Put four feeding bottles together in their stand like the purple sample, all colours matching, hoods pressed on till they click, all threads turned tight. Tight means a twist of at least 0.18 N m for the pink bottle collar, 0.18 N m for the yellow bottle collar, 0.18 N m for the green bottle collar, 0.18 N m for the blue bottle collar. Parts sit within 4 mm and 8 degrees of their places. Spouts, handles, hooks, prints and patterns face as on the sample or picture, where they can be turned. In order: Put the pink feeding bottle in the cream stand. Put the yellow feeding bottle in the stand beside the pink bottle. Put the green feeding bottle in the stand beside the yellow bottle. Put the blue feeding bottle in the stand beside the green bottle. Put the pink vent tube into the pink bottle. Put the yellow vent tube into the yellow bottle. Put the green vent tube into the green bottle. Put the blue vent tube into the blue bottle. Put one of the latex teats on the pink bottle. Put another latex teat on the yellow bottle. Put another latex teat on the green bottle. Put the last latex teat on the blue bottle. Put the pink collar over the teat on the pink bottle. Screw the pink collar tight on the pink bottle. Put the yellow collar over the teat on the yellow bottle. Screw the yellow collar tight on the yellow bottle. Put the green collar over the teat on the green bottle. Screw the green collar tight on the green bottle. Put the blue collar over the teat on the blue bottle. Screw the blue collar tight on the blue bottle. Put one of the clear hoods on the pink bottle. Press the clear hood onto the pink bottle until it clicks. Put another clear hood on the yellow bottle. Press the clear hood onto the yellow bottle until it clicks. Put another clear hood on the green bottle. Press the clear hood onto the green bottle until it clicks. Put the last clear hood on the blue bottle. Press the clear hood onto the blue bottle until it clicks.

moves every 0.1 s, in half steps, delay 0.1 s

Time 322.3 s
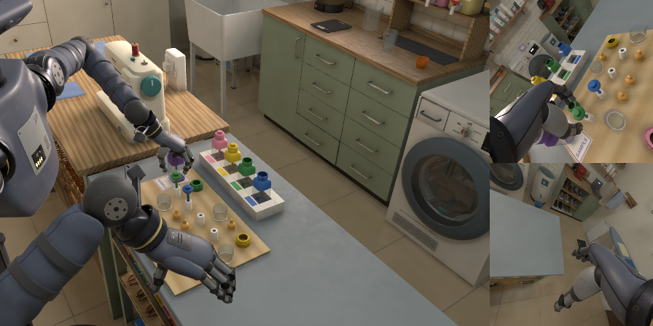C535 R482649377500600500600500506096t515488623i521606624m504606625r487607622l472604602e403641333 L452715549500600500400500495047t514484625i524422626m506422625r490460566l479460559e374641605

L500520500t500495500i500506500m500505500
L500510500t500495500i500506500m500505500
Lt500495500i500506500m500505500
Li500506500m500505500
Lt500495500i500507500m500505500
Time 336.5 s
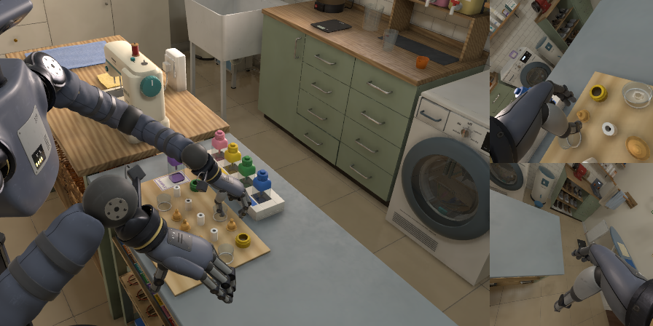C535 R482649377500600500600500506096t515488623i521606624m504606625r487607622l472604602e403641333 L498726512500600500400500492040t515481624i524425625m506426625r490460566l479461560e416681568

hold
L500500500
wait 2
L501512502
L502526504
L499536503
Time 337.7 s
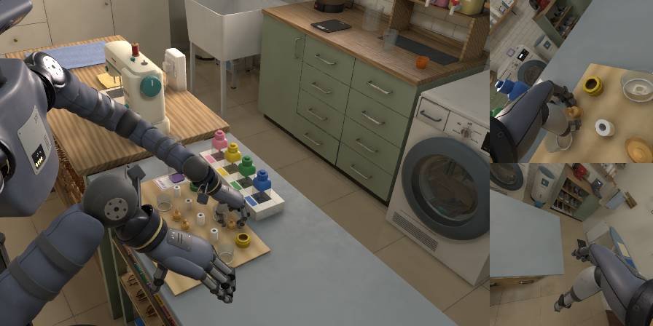C535 R482649377500600500600500506096t515488623i521606624m504606625r487607622l472604602e403641333 L498737512500600500400500492030t515476624i523430625m506431625r490460566l479461560e414683566

Lt500496500m500505500
Lt500495500i500505500m500505500
Lt500495500i500505500m500505500
Lt500500499i500505500m500500499
Lt500498499i500501500m500502499
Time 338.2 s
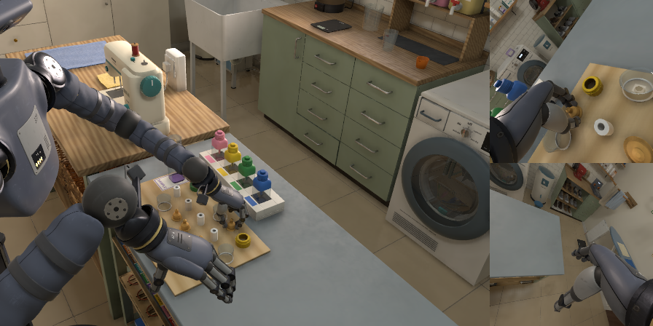C535 R482649377500600500600500506096t515488623i521606624m504606625r487607622l472604602e403641333 L498737512500600500400500492020t515472625i524437626m506436626r490460566l479461560e414684566

L501498502500498500500t501493498i500501499m500504498r500500499l500500499
L501482502500496500500t501487497i499503498m500506498r500500497l500500497
L500462500t501490498m500505499l501500497
L498434505500496500500r500500497
L498412514498492501500m500505498r500500497l501499498
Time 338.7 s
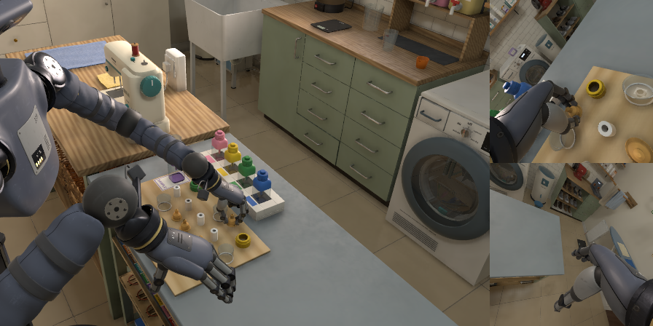C535 R482649377500600500600500506096t515488623i521606624m504606625r487607622l472604602e403641333 L498731513500600500401500490018t515470624i523437625m506437625r490460563l479461557e415683566

L494408536498490501500t500491498i500504499l501499498
L491416557501492502500t500490497i500505499r500500497l500500498
L489434576501492502500t500489497m500505498r500500497l500500498e485458553
L487450592500492500500m500506498l500500498
L485464602500490500500r500499497l500499498
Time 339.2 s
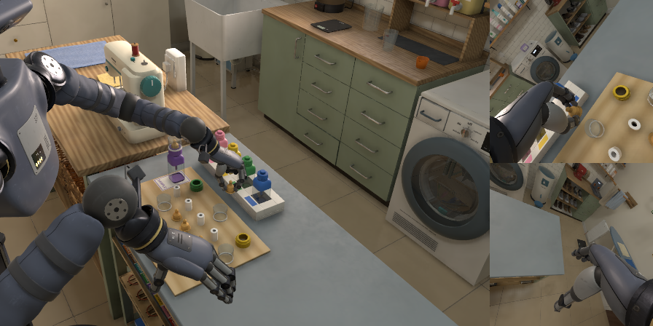C535 R482649377500600500600500506096t515488623i521606624m504606625r487607622l472604602e403641333 L496709527500600500402500481016t515469624i524438625m507438625r490460559l479460554e414674576

L485474602500490500500l500499498
L485476602500492500500
L486476603501492502500
L486476603500490500500r499499499l500499499
L484476604500490500500
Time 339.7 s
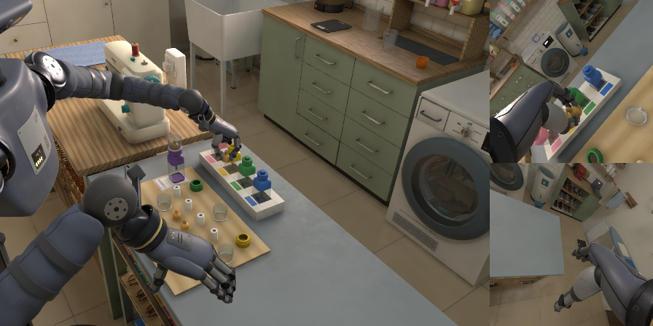C535 R482649377500600500600500506096t515488623i521606624m504606625r487607622l472604602e403641333 L492702556500600500404500473016t515469624i524438625m507438625r490459557l478459552e401664591

L484476604500492500500e454446539
L486476603500492500500r500498499
L486476603500490500500
L484480600500490500500
L487496587500492500500
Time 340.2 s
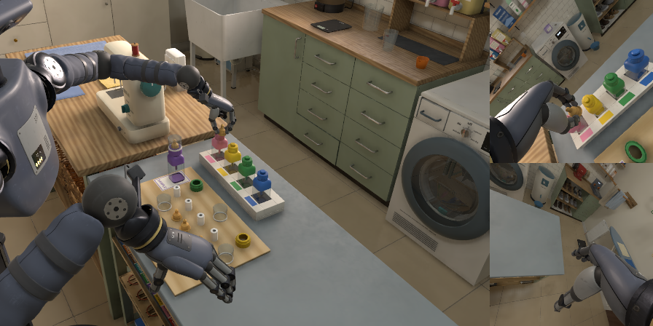C535 R482649377500600500600500506096t515488623i521606624m504606625r487607622l472604602e403641333 L487695585500600500406500465015t515469624i524438625m507438625r490457556l478458551e388650601

L490516569500494500500
L494526540502496499500
L498526514
L500516500500500500500
hold
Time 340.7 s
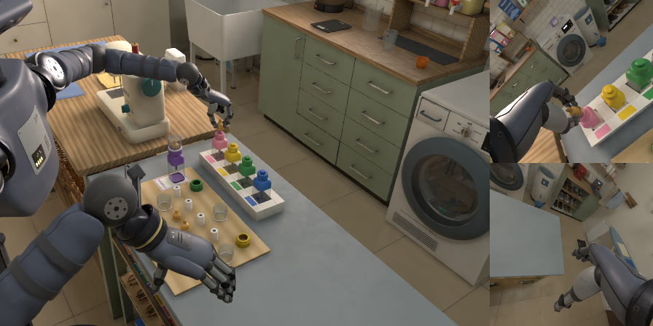C535 R482649377500600500600500506096t515488623i521606624m504606625r487607622l472604602e403641333 L485700597500600500408500461015t515469624i524438625m507438625r490457556l478458551e383646603

L500500500
L500500500
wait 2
L498504501t501491498m499506497
L498508501
L498512501
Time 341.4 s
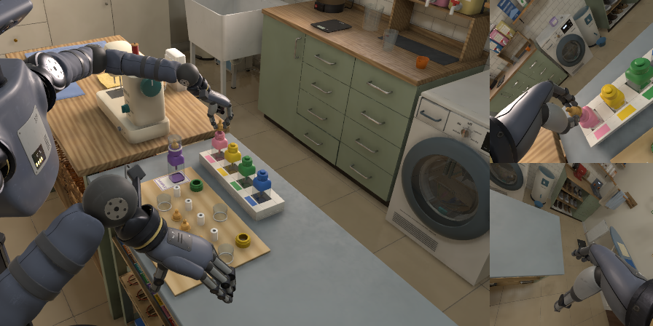C535 R482649377500600500600500506096t515488623i521606624m504606625r487607622l472604602e403641333 L485700597500600500408500461015t515468624i524438625m507438625r490457556l478458551e383646603

L498516501
L500518500
L500516500
L499514498
hold
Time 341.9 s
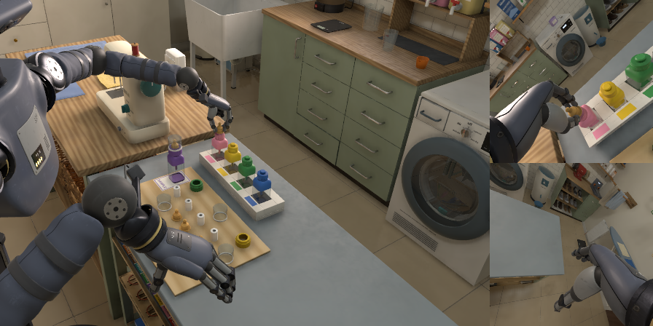C535 R482649377500600500600500506096t515488623i521606624m504606625r487607622l472604602e403641333 L485704597500600500408500461015t516469624i524439625m506439624r490457556l478458551e383647602

L501502502
hold
Lt500491498i499503499m500503499
Lt500497500i500501500m500501500
L500502500500498500500t500501500i500499500m500499500
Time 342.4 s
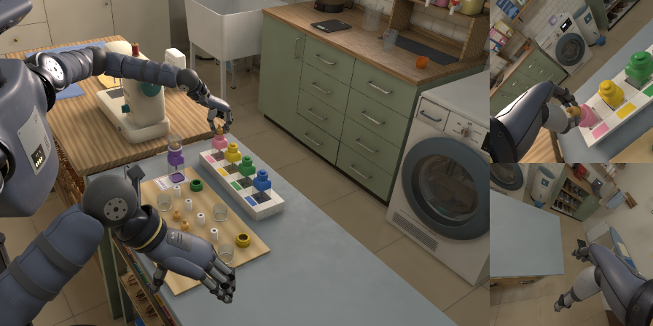C535 R482649377500600500600500506096t515488623i521606624m504606625r487607622l472604602e403641333 L485705597500600500408500461017t516470625i524438625m506438624r490457556l478458551e383648602

L500500500500496500500t500502500i500498500m500498500
Lt500503500i500497500m500497500
L500500500500498500500t500504500i500496500m500496500
L500498500500498500500t500510499i500491500m500488501r500502504l500502504
L500484500t499508499i500492500m500487501l500501503
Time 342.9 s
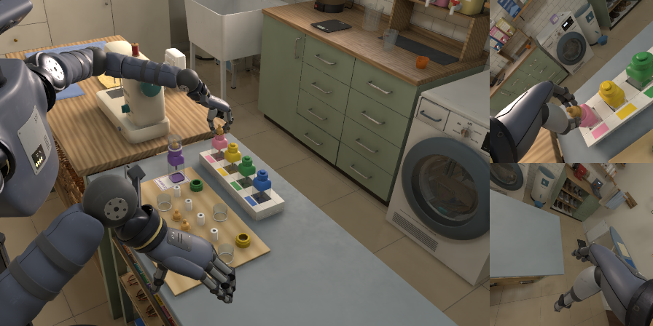C535 R482649377500600500600500506096t515488623i521606624m504606625r487607622l472604602e403641333 L485705597500600500409500459024t516474625i524435625m506435624r490457556l478458551e383648602

L500464500t499505500i500494500r500502507l501502506
L498434496500502500500m500498500r500500504l500500503
L494414487500506500500m500502500r500500504l500500503
L483426459500508500500r500500502l500500502
L473454431500510500500r500500502
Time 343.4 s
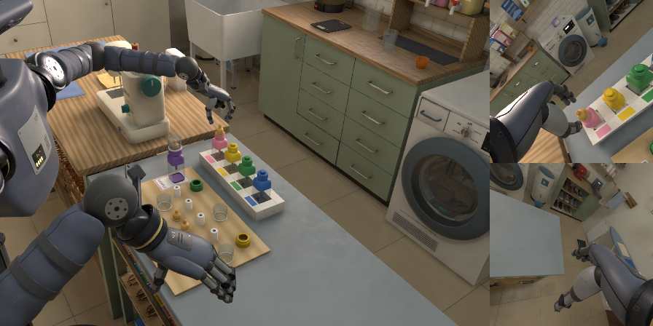C535 R482649377500600500600500506096t515488623i521606624m504606625r487607622l472604602e403641333 L485692596500600500408500460041t515481625i524426625m506424625r490459563l478460557e383643604

L466496417501510502500r500500502
L464532413499508503500l501500501
L466550412498508501500r500501501
L467552414500508500500r500501501l501501501
L467552414500508500500
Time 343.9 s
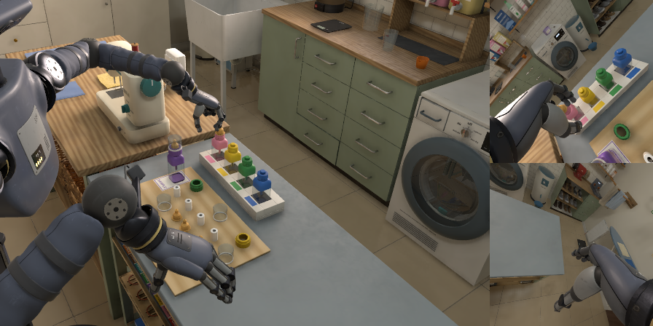C535 R482649377500600500600500506096t515488623i521606624m504606625r487607622l472604602e403641333 L476692574500600500405500468040t515481625i524426625m506426625r490459566l479460559e381642604

L465552415498508501500e511534491
L465552415498510501500
L467550414500510500500
L467552414500508500500
L465554415500508500500
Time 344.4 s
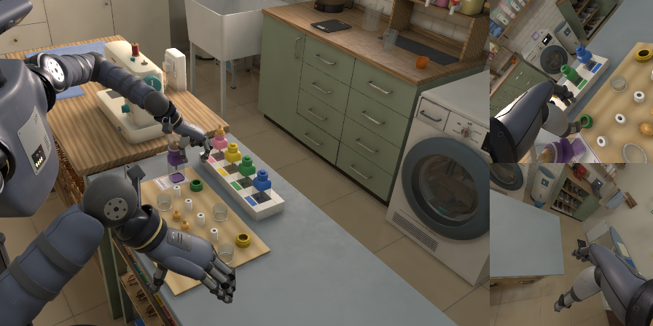C535 R482649377500600500600500506096t515488623i521606624m504606625r487607622l472604602e403641333 L467706550500600500403500476040t515481625i524426625m506426625r490460566l479461559e384654600

L465552415500508500500
L465550415500508500500
L469546424500508500500
L475542437500506500500
L484536461500504500500
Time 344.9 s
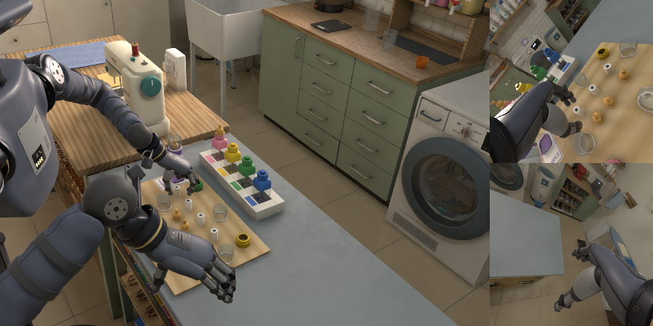C535 R482649377500600500600500506096t515488623i521606624m504606625r487607622l472604602e403641333 L457720527500600500401500484040t515481625i524426625m506426625r490460566l479461559e387673590

L492526484
L498514496
L498506501
hold
L500500500
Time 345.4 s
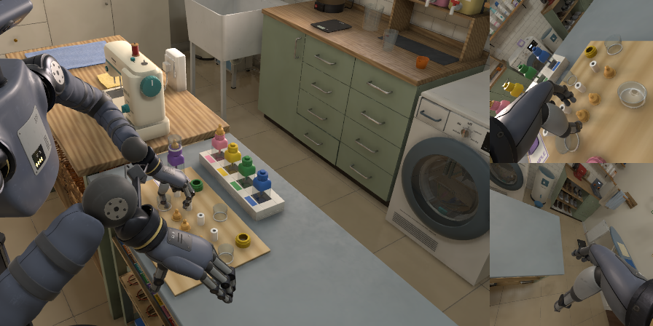C535 R482649377500600500600500506096t515488623i521606624m504606625r487607622l472604602e403641333 L455727521500600500401500485040t515481625i524426625m506426625r490460566l479461559e387678586

hold
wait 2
L501512502
L501526502e500500500
L500536500e497502497
L501538502t500494499i500504500m501504500
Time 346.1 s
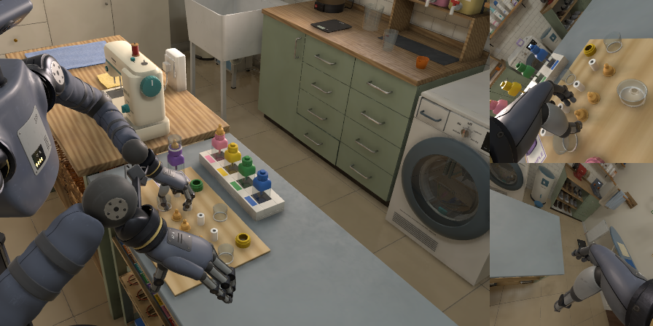C535 R482649377500600500600500506096t515488623i521606624m504606625r487607622l472604602e403641333 L455730521500600500401500486040t515481625i524426625m506426625r490460566l479461559e386678586

L500534500i500505500
L500524500t500494499m500504500
L500514500t500496500i500505500m500504500
Li500505500m500504500
Lt500497500m500504500
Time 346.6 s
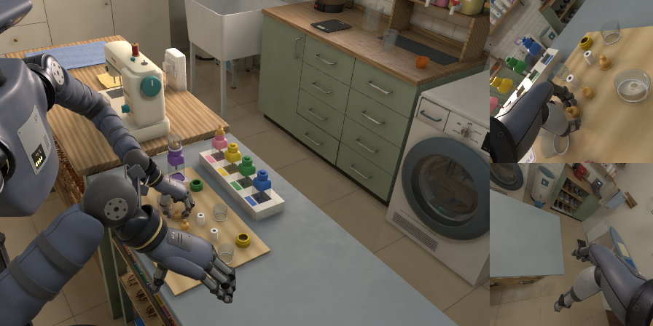C535 R482649377500600500600500506096t515488623i521606624m504606625r487607622l472604602e403641333 L455737521500600500401500486029t515475624i524432625m506430625r490460566l479461559e385680585

Lt500497500i500505500m500505500
Lt500496500i500505500m500504500
Lt500499500i500505500m500500501
Li499501500m500501500
L500500500500498500500t500495499i499501499m500503499r500500499
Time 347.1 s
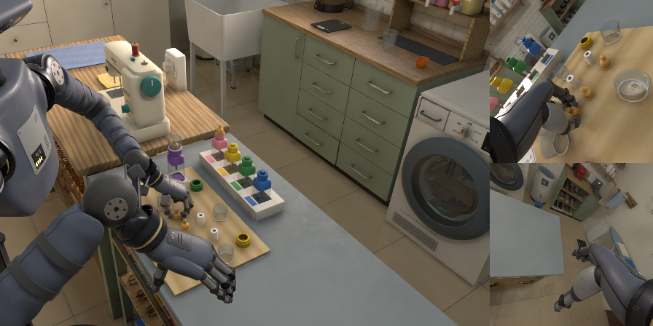C535 R482649377500600500600500506096t515488623i521606624m504606625r487607622l472604602e403640333 L456737521500600500401500485021t515473624i524438626m506435626r490460566l479461559e385680585

L500498500500496500500t501490498i499503499m500505498r500500497l500500498
L500496500t501493499i500503499m500503499
L500484500t501493498m500504498r500500497l501500497
L501468502500498500500i499504499r500500497
L506442508500496500500t500493498i499505499m499506498r500500497l501499497
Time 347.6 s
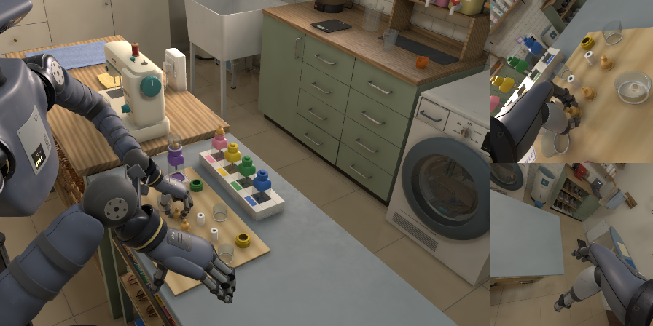C535 R482649377500600500600500506096t515488623i521606624m504606625r487607622l472604602e403640333 L456736521500600500401500484019t515471624i524438625m507435626r490460563l479461557e385680585

L513422518500496500500r500500497
L525418535500496500500t500493499m500504499r500500497l500500498
L537426551499496503500r500499497l500500498
L549440563499494503500t501492498l500500498e517448532
L554454570500494500500r500499498l500499498
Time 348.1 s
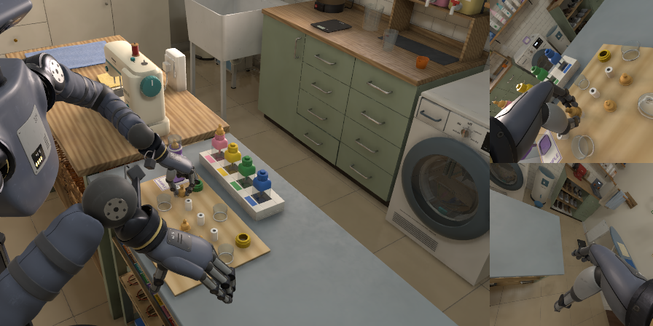C535 R482649377500600500600500506096t515488623i521606624m504606625r487607622l472604602e403641333 L461716529500600500402500480017t515470624i524439625m506437625r490460559l479460554e389672590

L557462575500496500500t501491498i499505499m499504499
L556464578500496500500t501491498r499499499l500499499
L556464578502494499500t501490498i499506498l500499499
L557464575501494497500m500505499
L557464575499494498500t501490497i499506498m500505498r500499499l500499499
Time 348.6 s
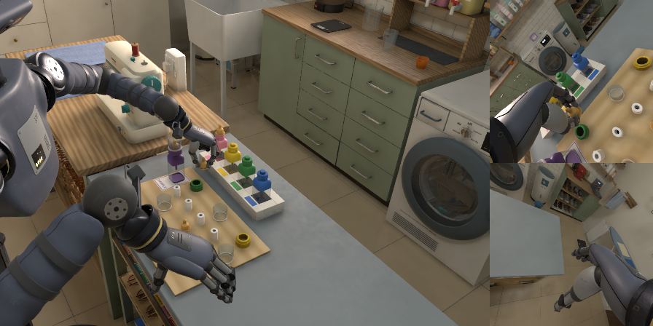C535 R482649377500600500600500506096t515488623i521606624m504606625r487607622l472604602e403641333 L476705550499600500403500475016t515470624i524440626m506438625r490459557l478459551e391661596

L557464577500494500500t501489497
L557464577r500498499
L556470573500496500500i499506498
L546490562502494499500
L535510548
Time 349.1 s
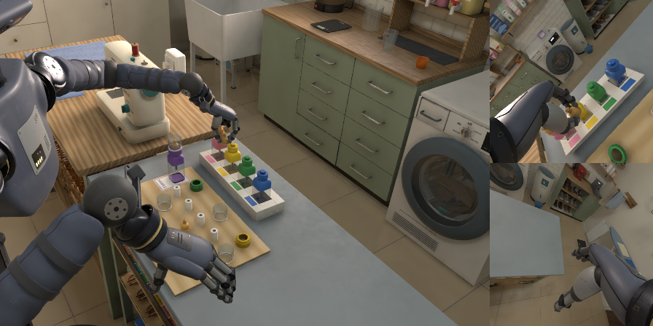C535 R482649377500600500600500506096t515488623i521606624m504606625r487607622l472604602e403641333 L492696571499600499404499470015t515469624i524440625m506438625r490457556l478458551e395656597

L520522528
L507522510499498498500
L500516500
hold
hold
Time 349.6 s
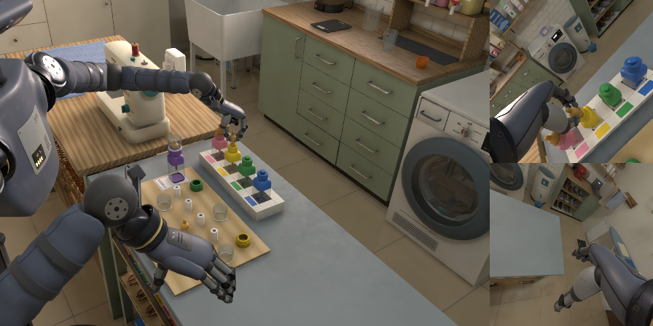C535 R482649377500600500600500506096t515488623i521606624m504606625r487607622l472604602e403641333 L497700578500600500405500468015t515469624i524440625m506438625r490457556l478458551e397658595

hold
L500500500
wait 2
L499504498
L499508498
L499512498
